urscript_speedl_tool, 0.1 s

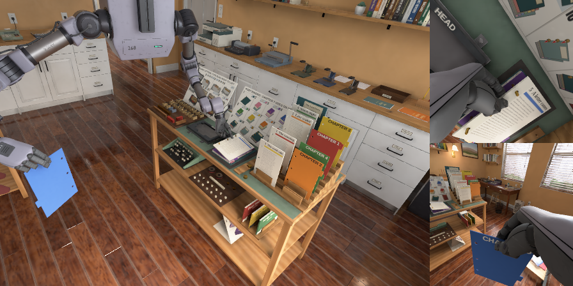R -513 560 642, 31 85 42, 91 -15 -39, 0, tips 15 42 124, 21 53 125, 5 53 124, -12 43 56, -28 40 51. L 169 816 1266, 61 42 -67, 24 -91 -35, 0, tips 15 -42 124, 21 -54 125, 5 -53 125, -12 -43 55, -28 -40 51. Base. Camera 867, 5 56 82, 100 -8 0

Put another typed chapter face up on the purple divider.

speedl(in_tool([0.000, 0.000, 0.000, 0.00, 0.00, 0.00]), a=5) # right
rq_move(255) # right
set_thumb([0.000, 0.000, 0.000]) # right
set_index([0.000, 0.000, 0.000]) # right
set_middle([0.000, 0.000, 0.000]) # right
set_ring([0.000, 0.000, 0.000]) # right
set_little([0.000, 0.000, 0.000]) # right
speedl(in_tool([0.000, 0.000, 0.000, 0.00, 0.00, 0.00]), a=5) # left
rq_move(255) # left
set_thumb([0.000, 0.000, 0.000]) # left
set_index([0.000, 0.000, 0.000]) # left
set_middle([0.000, 0.000, 0.000]) # left
set_ring([0.000, 0.000, 0.000]) # left
set_little([0.000, 0.000, 0.000]) # left
set_base([0.000, 0.000, 0.00])
